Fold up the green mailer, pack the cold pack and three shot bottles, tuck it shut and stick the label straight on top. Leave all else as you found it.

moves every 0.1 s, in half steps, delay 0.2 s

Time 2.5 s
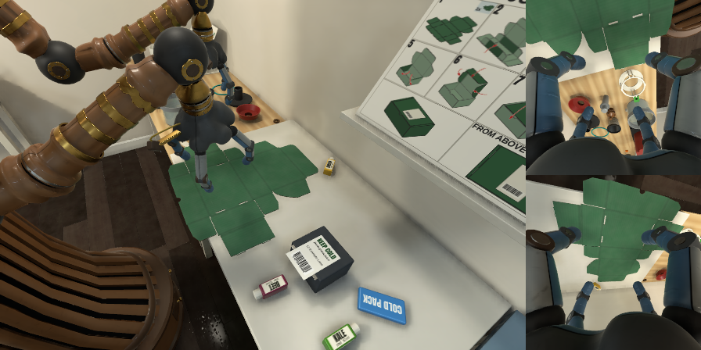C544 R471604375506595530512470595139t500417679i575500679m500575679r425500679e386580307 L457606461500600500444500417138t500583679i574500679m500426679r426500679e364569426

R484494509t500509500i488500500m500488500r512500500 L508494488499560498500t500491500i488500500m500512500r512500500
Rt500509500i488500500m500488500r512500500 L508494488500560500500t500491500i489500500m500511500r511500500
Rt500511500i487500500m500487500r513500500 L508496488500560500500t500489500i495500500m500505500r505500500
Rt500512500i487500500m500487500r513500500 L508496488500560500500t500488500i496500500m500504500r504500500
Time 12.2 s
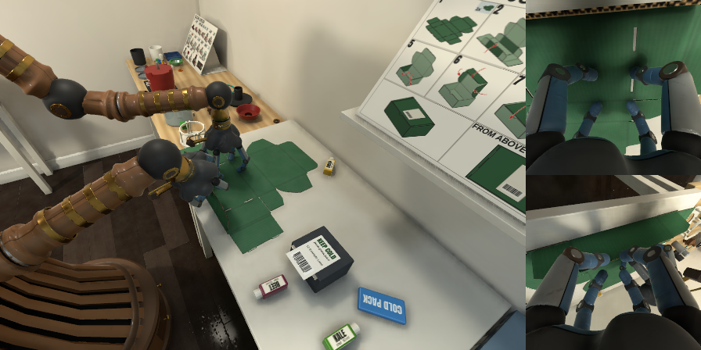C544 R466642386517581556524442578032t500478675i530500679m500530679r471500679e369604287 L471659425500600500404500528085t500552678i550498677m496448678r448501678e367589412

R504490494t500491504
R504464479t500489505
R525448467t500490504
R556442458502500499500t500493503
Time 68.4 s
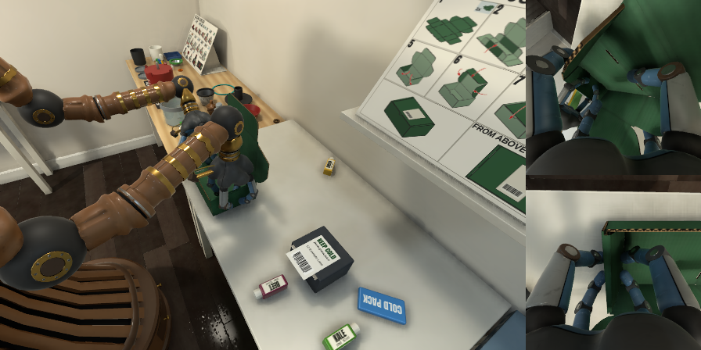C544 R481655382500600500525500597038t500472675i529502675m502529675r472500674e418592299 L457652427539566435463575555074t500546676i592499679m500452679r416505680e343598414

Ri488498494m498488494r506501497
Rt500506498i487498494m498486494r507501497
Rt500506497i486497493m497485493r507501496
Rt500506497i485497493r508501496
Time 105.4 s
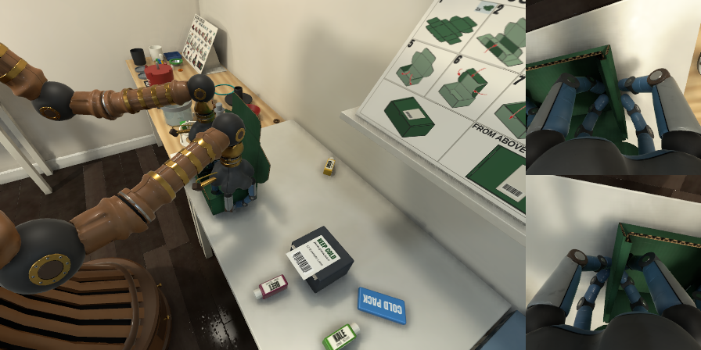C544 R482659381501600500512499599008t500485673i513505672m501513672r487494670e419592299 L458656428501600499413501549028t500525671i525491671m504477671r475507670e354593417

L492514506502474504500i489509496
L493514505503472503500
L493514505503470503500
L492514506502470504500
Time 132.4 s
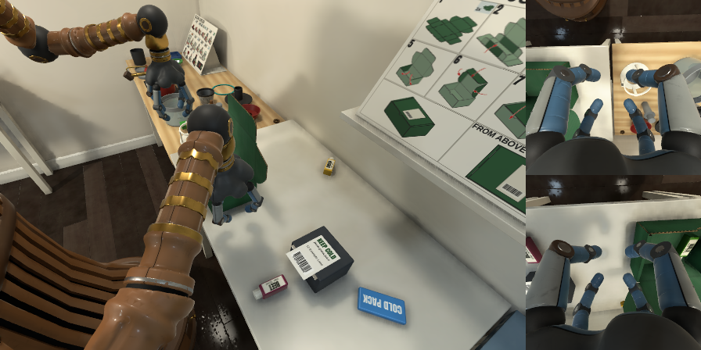C544 R486635357510598516530481594064t500458678i542500679m500542678r458500679e461579247 L423620456500600500404500529070t500545679i545500679m500455679r456500679e321571468

R559510390494504492500
R557510390496504491500
R553512395498504490500
R545510407499504492500
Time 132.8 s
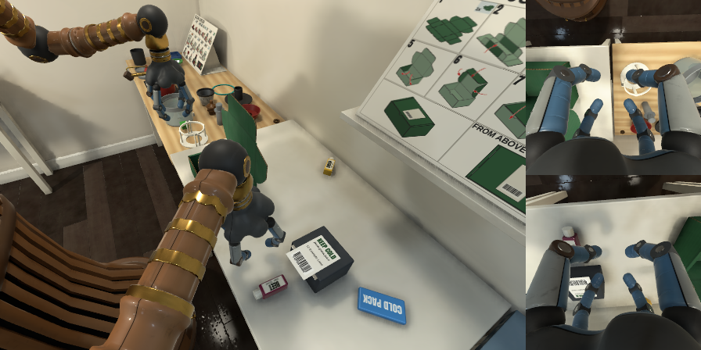C544 R500638333517598513531482593064t500458678i542500679m500542678r458500679e456570227 L423620456500600500404500529070t500545679i545500679m500455679r456500679e321571468

R536508426498504494500
R525504452498502494500
R510502478
hold
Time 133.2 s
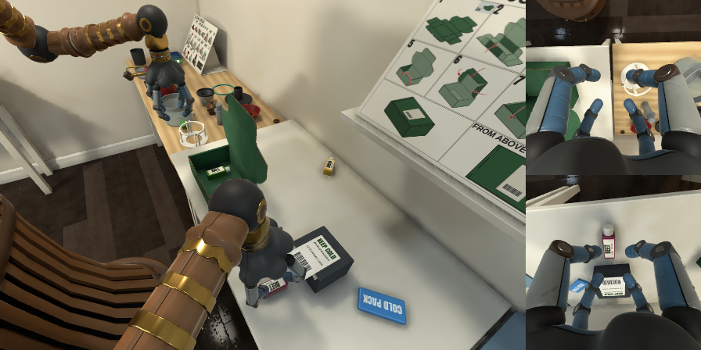C544 R510640315522597512533481593064t500458678i542500679m500542678r458500679e450563213 L423620456500600500404500529070t500545679i545500679m500455679r456500679e321571468

hold
hold
hold
hold
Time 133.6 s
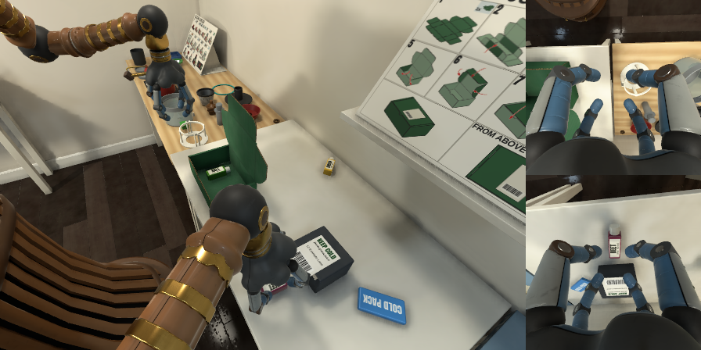C544 R511640313523597511533481593064t500458678i542500679m500542678r458500679e449562212 L423620456500600500404500529070t500545679i545500679m500455679r456500679e322571468

R496498502
hold
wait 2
R496532502
R495562504500498500500
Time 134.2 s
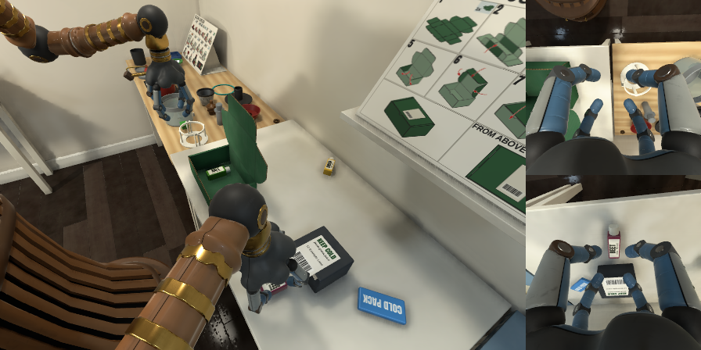C544 R510640314523597511533481593064t500458678i542500679m500542678r458500679e449562212 L423620456500600500404500529070t500545679i545500679m500455679r456500679e322571468

R495566504
R496556502499498498500
R496544500
R497530499
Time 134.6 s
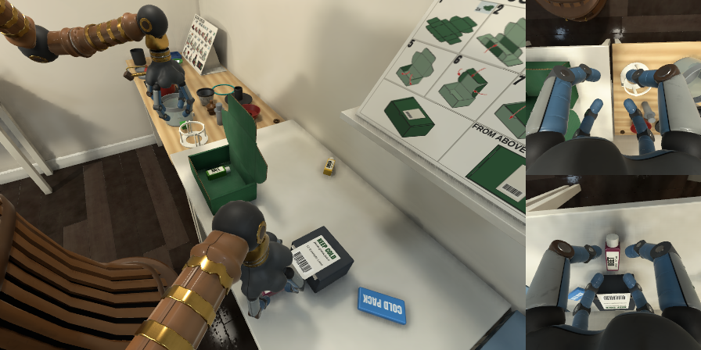C544 R510652315523597511532481593064t500458678i542500679m500542678r458500679e448565214 L423620456500600500404500529070t500545679i545500679m500455679r456500679e322571468

R499514498
hold
Rt500501500i497499499m500497499r504500498
Rt500503499i492499498m500493498r509500497
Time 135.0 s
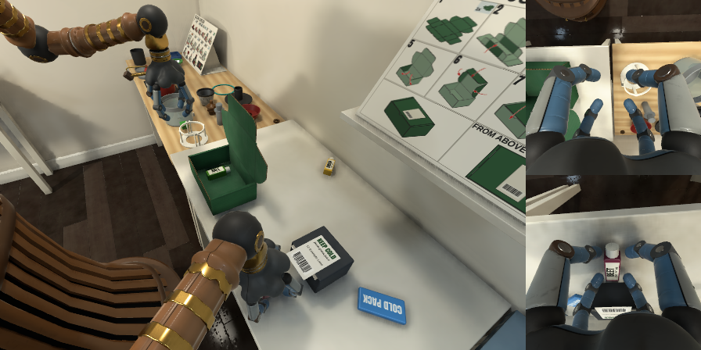C544 R510658314523597511531482593063t500459678i541501678m500542678r458500679e447567216 L423620456500600500404500529070t500545679i545500679m500455679r456500679e322571468

Rt500505498i490499497m500490497r511500496
Rt500509497i485500495m500485495r515500495
Rt500511497i485500494m500484494r516500494
Rt500510497i487500495
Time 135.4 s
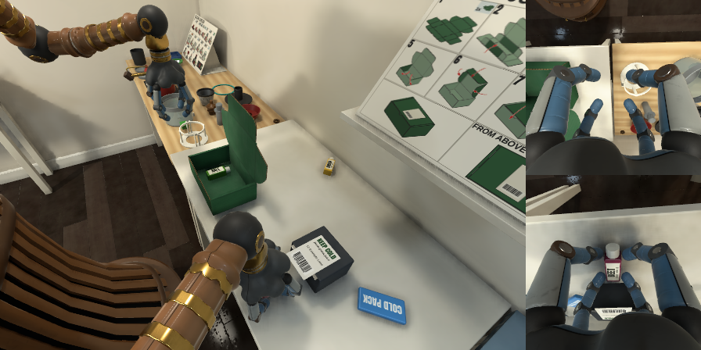C544 R510658314523597511531482593052t500463676i534500676m500535676r466500676e447567216 L423620456500600500404500529070t500545679i545500679m500455679r456500679e322571468

Rm498488495r512502495
hold
Ri489498495
Ri489497495r511503496
Rm497490496r511504496
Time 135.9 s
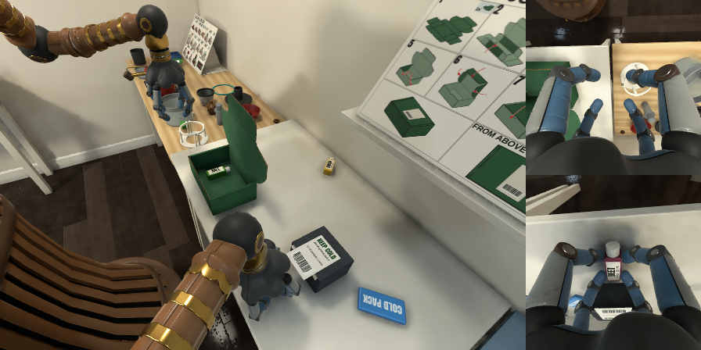C544 R510658315524597511531482593043t500467676i530501675m502530675r471498675e447567216 L423620456500600500404500529070t500545679i545500679m500455679r456500679e322571468

hold
R497494499r511504495
R497480499i489496495m496489495
R499464498r511505495
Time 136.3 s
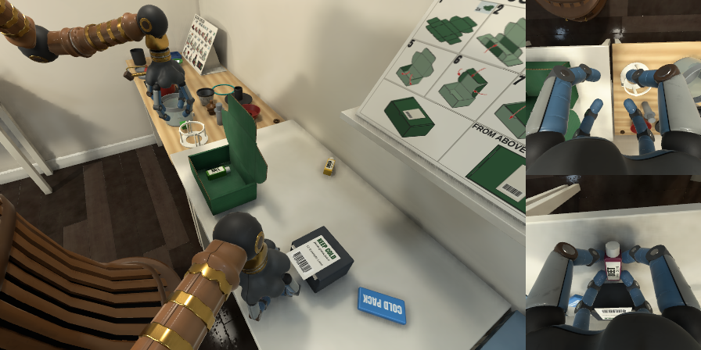C544 R510658315524597511531481593043t500467676i530501675m502530675r471498675e447567216 L423620456500600500404500529070t500545679i545500679m500455679r456500679e322571468

R499450498
R497450499
R498470501i489496495
hold
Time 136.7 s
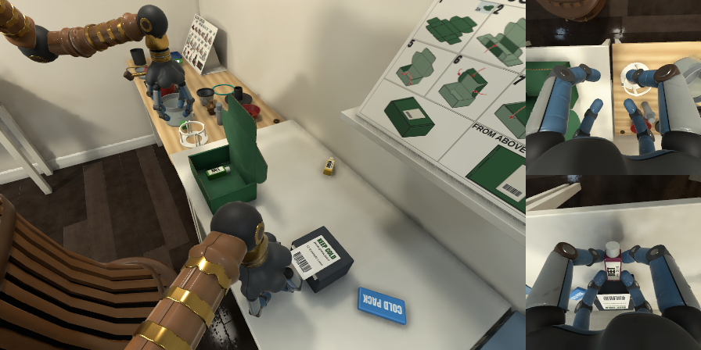C544 R510650314524596511531481593043t500467676i530501675m502530675r471499675e448565214 L423620456500600500404500529070t500545679i545500679m500455679r456500679e322571468

Ri489495495
hold
R492498506m495489495r512506494
R472496525502498504500
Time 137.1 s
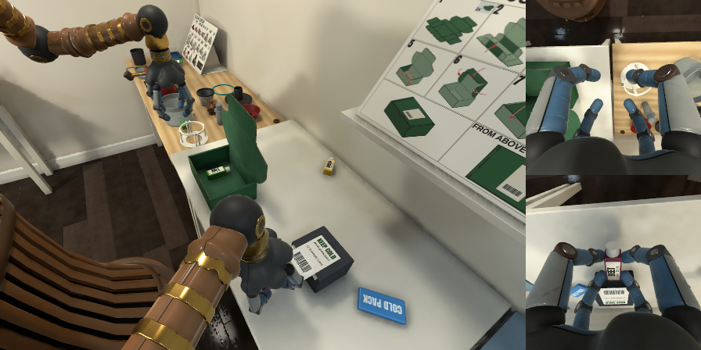C544 R510648315524597511531481593043t500467676i530501675m502530675r471499675e448564214 L423620456500600500404500529070t500545679i545500679m500455679r456500679e322571468

R450490552504496505500
R438480579506496504500
R437472597506498504500
R442466608508500503500
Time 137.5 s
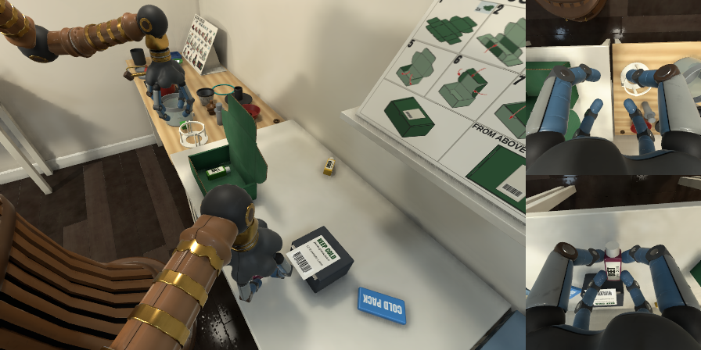C544 R503646323521597514530480593043t500467676i530501675m502530675r471499675e449566216 L423620456500600500404500529070t500545679i545500679m500455679r456500679e322571468

R450464611511502504500e511550576
R452464612511502504500t500507497i489494495m494490495r512507494e507550582
R452464610511502504500e507548586
R446468612511500506500
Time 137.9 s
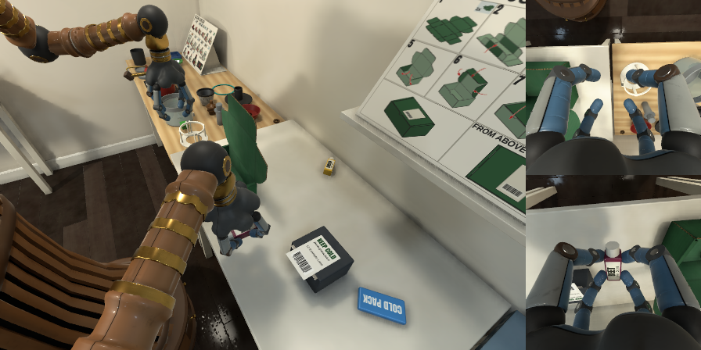C544 R490639346518596520531475592043t500467676i530501675m502530675r471499675e451575229 L423620456500600500404500529070t500545679i545500679m500455679r456500679e322571468

R443474611511500506500
R441478610511498504500
R441480606508496503500
R446482602507496501500
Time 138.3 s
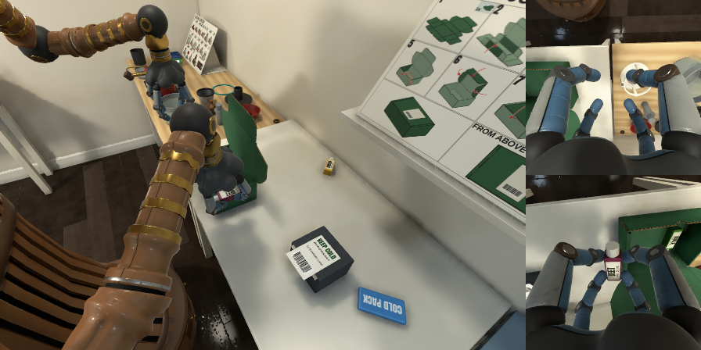C544 R479633371514595527533470590043t500467676i530501675m502530675r471499675e452585249 L423620456500600500404500529070t500545679i545500679m500455679r456500679e322571468

R453484599506496499500
R481506593506498499500m493490496r512508495
R513534586506498498500
R524570555506498498500
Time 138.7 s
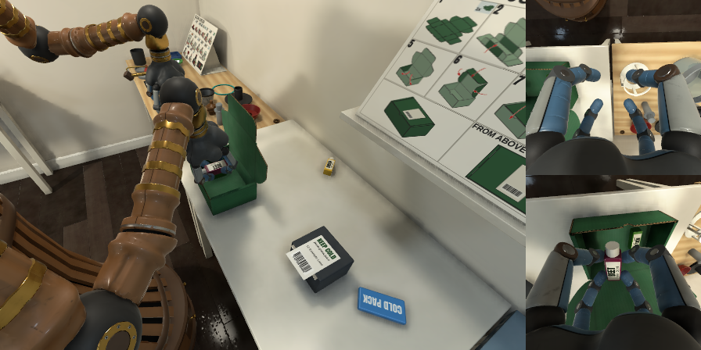C544 R467630394511595531531468590043t500467676i530501675m502530675r471499675e451591270 L423620456500600500404500529070t500545679i545500679m500455679r456500679e322571468

R518594521
R512588502i489493496m492489495r512508494
R507568495
R502548495
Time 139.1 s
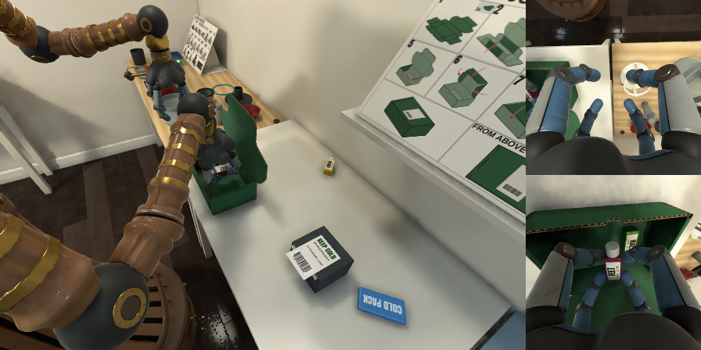C544 R471646405511594532530466589043t500467676i530501675m502531676r471499676e450593280 L423620456500600500404500529070t500545679i545500679m500455679r456500679e322571468

R502534495
R500518496
hold
hold
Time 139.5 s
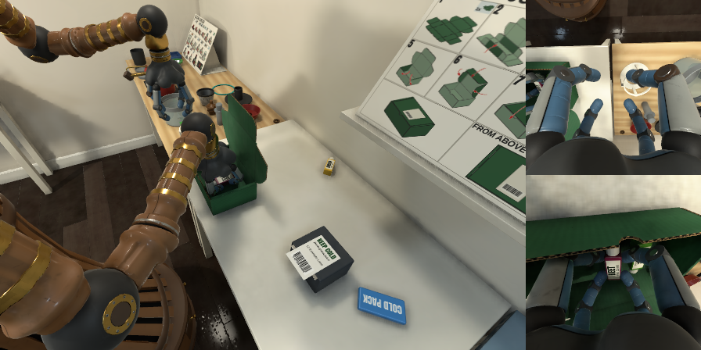C544 R471656405511594533530465589043t500468676i530501676m502530676r471499676e446594279 L423620456500600500404500529070t500545679i545500679m500455679r456500679e321571468

R501498497
Ri489492494m491489495r512509494
Rt500504499i494496497m496494498r507504497
Rt500501500i499500500m500499500r501500500
Rt500499500i501500500m500501500r499500500
Rt500498500i501500500m499502500r498501500
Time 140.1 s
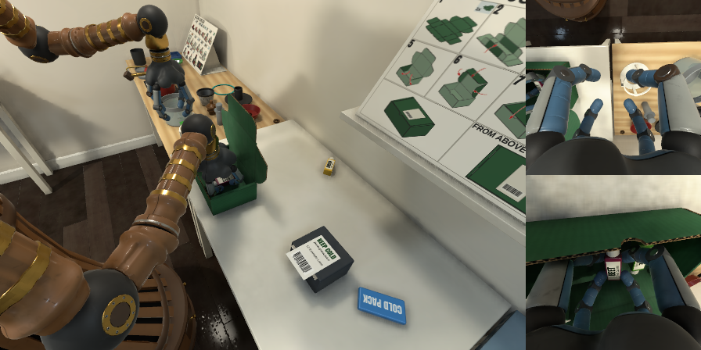C544 R472656405512594533530465589043t500468676i530501676m502531676r471499676e446594279 L423620456500600500404500529070t500545679i545500679m500455679r456500679e322571468

Rt500497500i502499500m499502500r497501500
Rt500497500i503499500m499503500r497501500
Rt500489501i513498501m498511501r487501501
Rt500481502i521498502m498518502r483501502
Rt500478502i520499502m498515502r484501502
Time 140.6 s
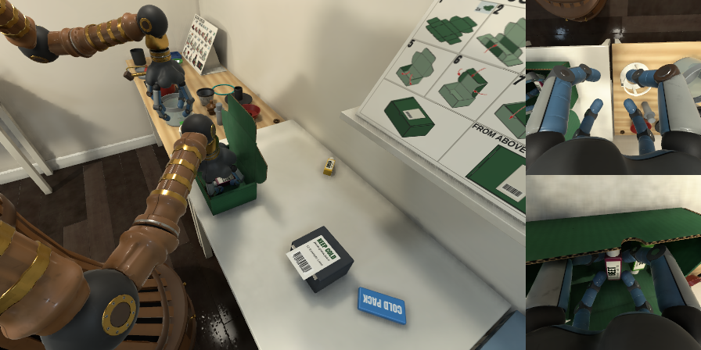C544 R472656405512594533530465589049t500465676i532502676m503533676r468499676e446594279 L423620456500600500404500529070t500545679i545500679m500455679r456500679e322571468

Rt500479503i511500501
Rt500480504i503500501m499504501r495500501
Rt500482504
Rt500482505
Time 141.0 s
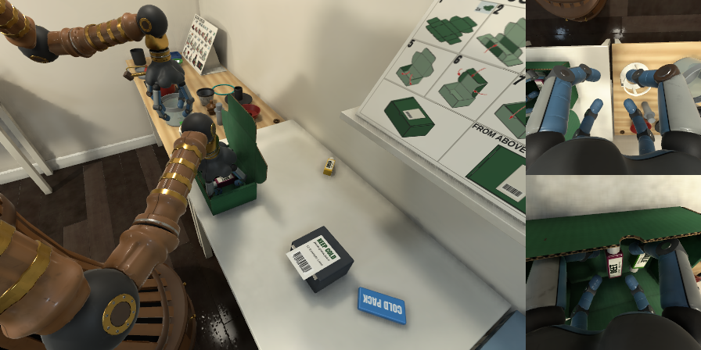C544 R472655405512594533530465589077t500453676i552500678m500549678r451500678e446594279 L423620456500600500404500529070t500545679i545500679m500455679r456500679e322571468

Rt500482504i499500500
R498494494t500482505
R498466494t500481504
R493432494t500486503
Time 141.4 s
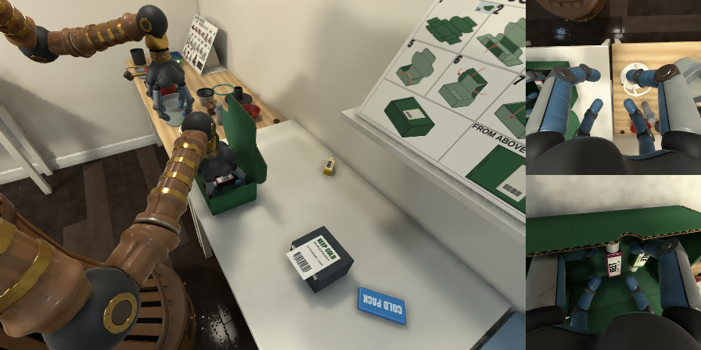C544 R472655405511594533530465589081t500450677i552500679m500551679r449500679e447594279 L423620456500600500404500529070t500545679i545500679m500455679r456500679e322571468

R485400491t500497501
R483398475502498499500t500509500e532482484
R487424449506496498500t500515498e555464441
R496452425508496499500t500515498e566450406
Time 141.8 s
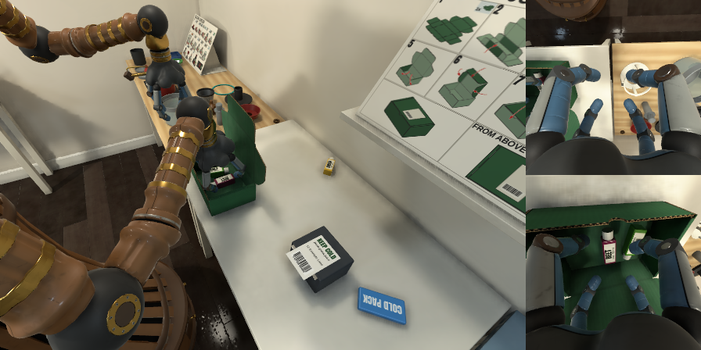C544 R470641404512594533530465589100t500431681i552500679m500551679r449500679e448594279 L423620456500600500404500529070t500545679i545500679m500455679r456500679e322571468

R515474413509494501500t500509498e547450391
R536490411512492502500e519456387
R549496411512492502500
R560496407513490499500
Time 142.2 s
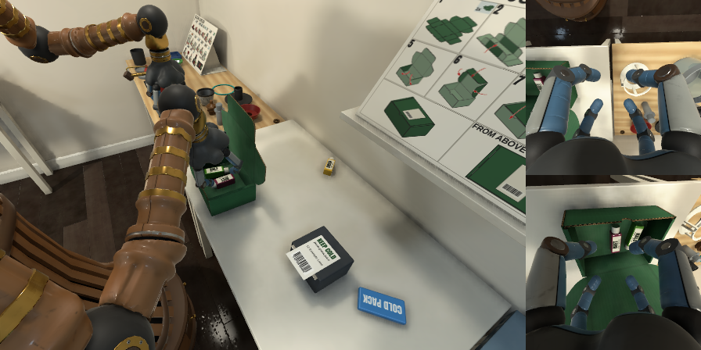C544 R470629391512591539526459587084t500447679i552500679m500551679r449500679e459585261 L423620456500600500404500529070t500545679i545500679m500455679r456500679e322571468

R571496402516488497500
R583498403518488497500
R594500414517488493500e482448412
R609502440515488489500e495462448
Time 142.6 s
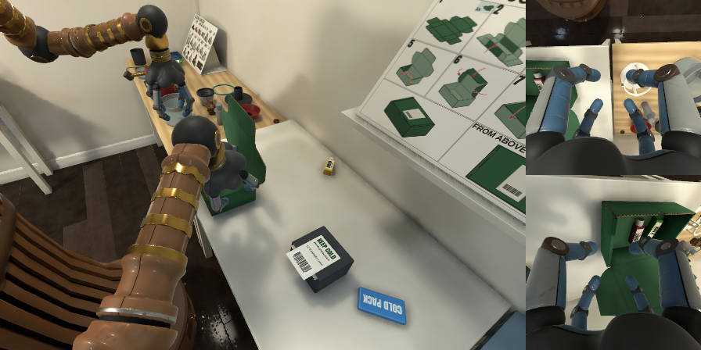C544 R483628371510587549519450584082t500449679i552500679m500551679r449500679e458574234 L423620456500600500404500529070t500545679i545500679m500455679r456500679e321571468

R618502471512488486500e523466482
R619502508507490482500e549476518
R612504539501492478500
R603508562499494477500
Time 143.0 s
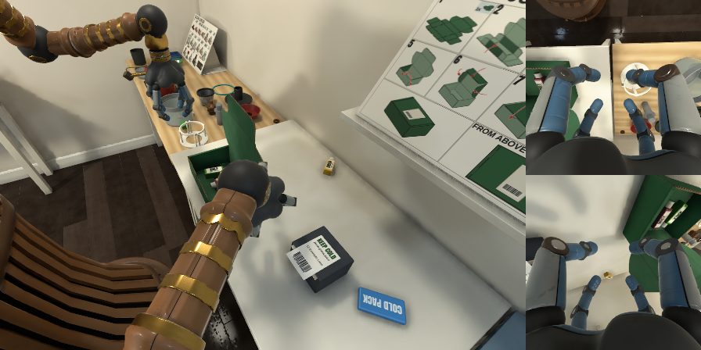C544 R506628359512580559508440579082t500449679i552500679m500551679r449500679e459564221 L423620456500600500404500529070t500545679i545500679m500455679r456500679e322571468

R594508577499496477500
R585512587497496477500
R581514592496496476500
R574520597496498476500
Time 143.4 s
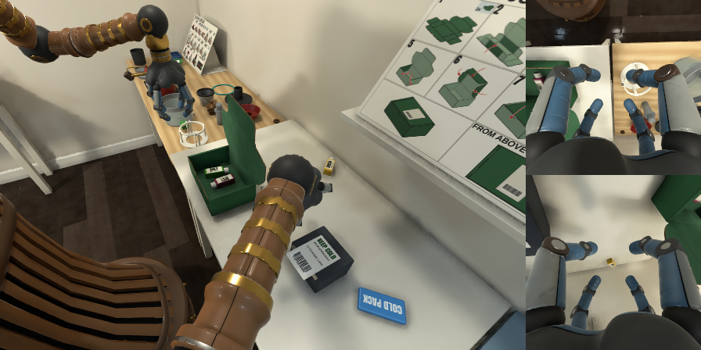C544 R531630371520577561493439579082t500449679i552500679m500551679r449500679e472562235 L423620456500600500404500529070t500545679i545500679m500455679r456500679e322571468

R569524599497498477500e544502612
R563528601498496479500e541498615
R561530602498496479500e532498621
R553534599498496481500e524498622
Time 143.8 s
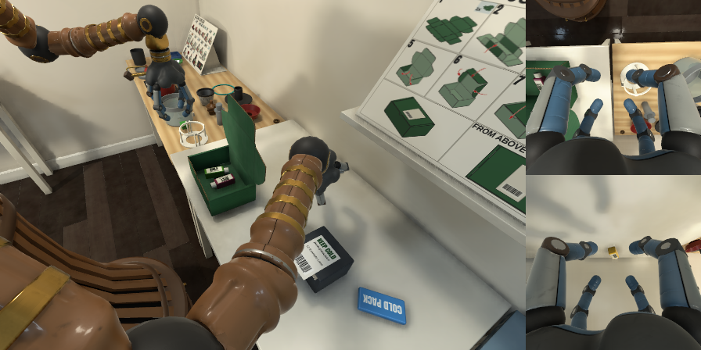C544 R548635392529575559481444580082t500449679i552500679m500551679r449500679e484562257 L423620456500600500404500529070t500545679i545500679m500455679r456500679e321571468

R546534591501496482500e516494619
R534530575500496485500
R521520554500498489500
R509508527
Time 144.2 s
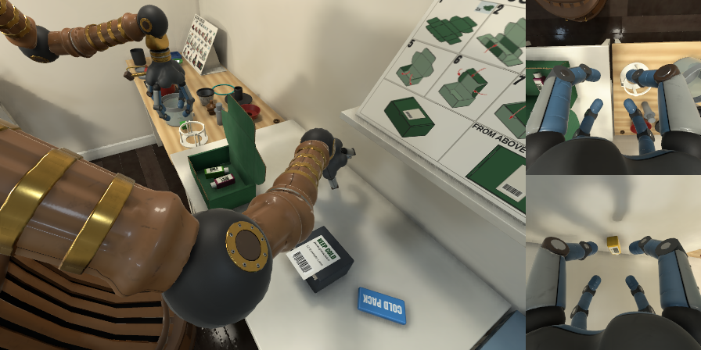C544 R561642414536571560471447580082t500449679i552500679m500551679r449500679e490560283 L423620456500600500404500529070t500545679i545500679m500455679r456500679e321571468

hold
hold
hold
hold
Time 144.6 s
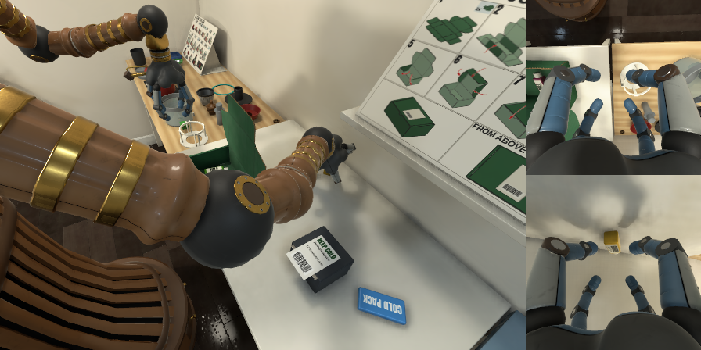C544 R565645422538570561467449580082t500449679i552500679m500551679r449500679e491559292 L423620456500600500404500529070t500545679i545500679m500455679r456500679e321571468

R501502502i499500500
R513512520t500506500i494500500m500494500r505500500
R526522541t500512500i488500500m500489500r511500500
R528526545t500512500i488500500m500488500r511500500
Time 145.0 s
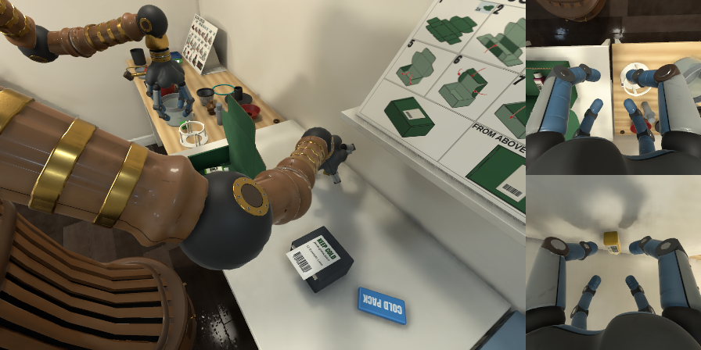C544 R565645422539570560467449580082t500449679i551500679m500551679r449500679e490559293 L423620456500600500404500529070t500545679i545500679m500455679r456500679e321571468

R524526535t500512500i488500500m500488500r512500500
R516522522t500512500i487500500m500488500r512500500
R507516510t500511500i488500500m500488500r512500500
R500510500t500501499i496500498m500497499r503500499
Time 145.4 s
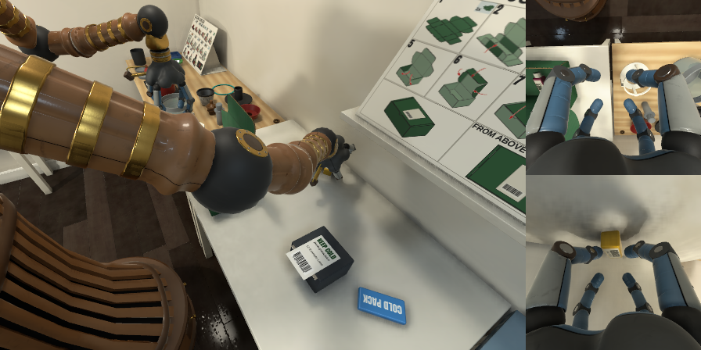C544 R571651431538570561467449579058t500462679i539500679m500539679r460500679e490555311 L423620457500600500404500529070t500545679i545500679m500455679r456500679e321571468

Rt500505497i491498495m500492496r508500496
R494502496t500509494i484496491m500487492r513500492
R494502496t500512494i482496491m500484492r515500492
Rt500512495i482495492m500487494r512500494
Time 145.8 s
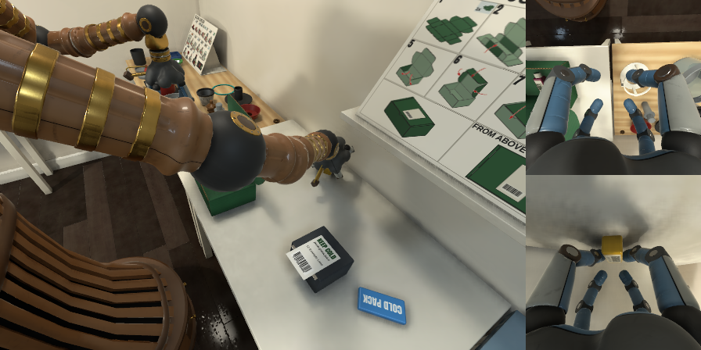C544 R572654432538570561467449579042t500469678i532502678m500530678r469500678e489555317 L423620456500600500404500529070t500545679i545500679m500455679r456500679e321571468

R495498493i484491493m500494497r506500498
R495498493i486489494m500498500r502500500
R493500494i487487494
hold
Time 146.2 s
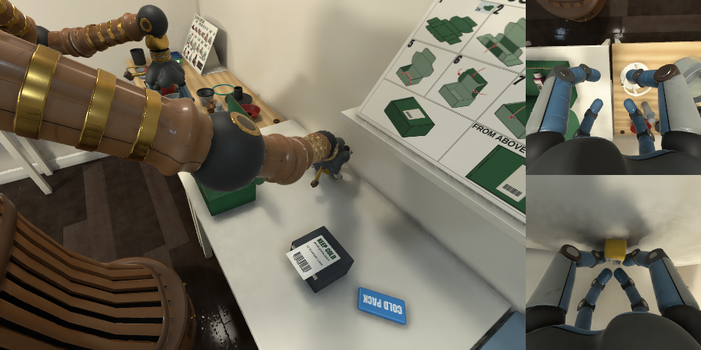C544 R572655432539570560467449580022t500472677i526507676m500514670r484500670e488555317 L423620456500600500404500529070t500545679i545500679m500455679r456500679e321571468

Ri487486494
hold
R494496492i487485494
R486480482
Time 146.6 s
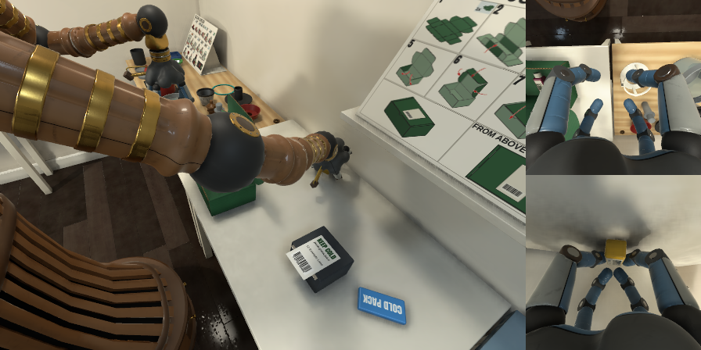C544 R572655432539570560467449580022t500473677i527507676m500514671r485500671e488555317 L423620456500600500404500529070t500545679i545500679m500455679r456500679e321571468

R481462476
R487466480502500499500i486485493e514496457
R493484490
hold
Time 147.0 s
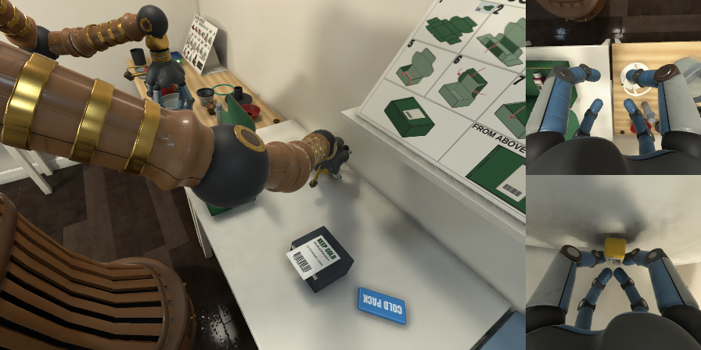C544 R570651430539570560468449580023t500472677i527506677m500514671r485500671e490556308 L423620457500600500404500529070t500545679i545500679m500455679r456500679e321571468

hold
Ri487485493
hold
R497494493
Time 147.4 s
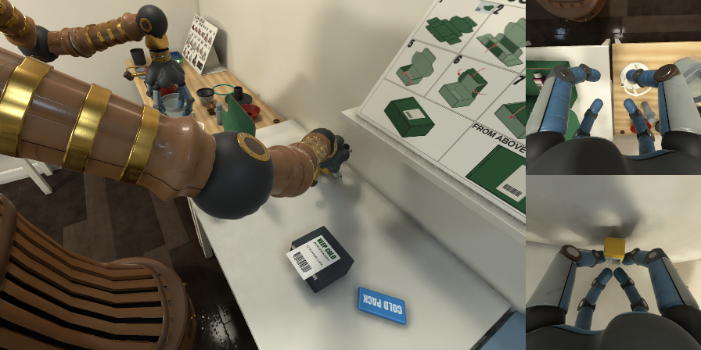C544 R570650429539569561467449579023t500471677i527505677m500514671r485500671e491555306 L423620456500600500404500529070t500545679i545500679m500455679r456500679e321571468

hold
R496496495
hold
hold
